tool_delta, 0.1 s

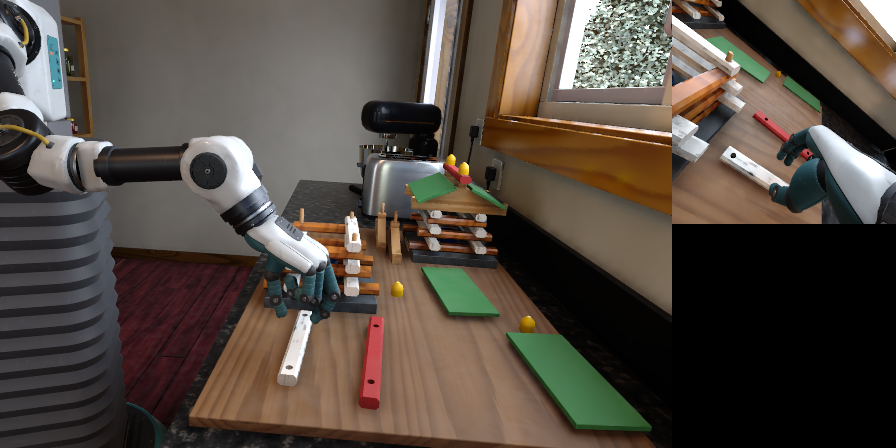R -32 288 555, 2 100 0, 100 -2 -7, 33, tips 15 23 125, 23 71 126, 6 70 126, -10 40 66, -21 39 60. Base. Camera 366, 2 28 96, 100 -6 0

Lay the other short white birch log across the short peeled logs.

R501500508500500500501t500500500i500501500m500500500r500501500l500500499 B500500500
